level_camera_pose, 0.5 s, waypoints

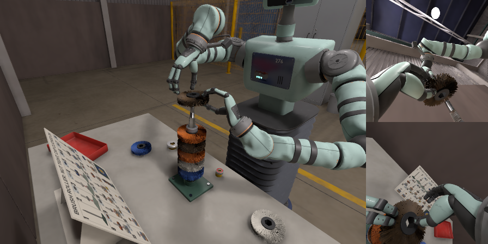R 5 181 561, 0 100 0, -79 0 -61, 46, tips 13 10 104, 20 68 105, 5 69 105. L 70 216 558, -86 0 50, 0 100 0, 17, tips 13 -24 104, 19 -54 105, 5 -54 105. Base. Camera 585, 0 46 89, 100 0 0
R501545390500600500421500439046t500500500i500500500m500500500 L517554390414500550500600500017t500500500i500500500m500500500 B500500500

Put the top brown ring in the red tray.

R502553390500600500421500439046m500499500 L517554390414500550500600500002t501476491i499511496m499510496
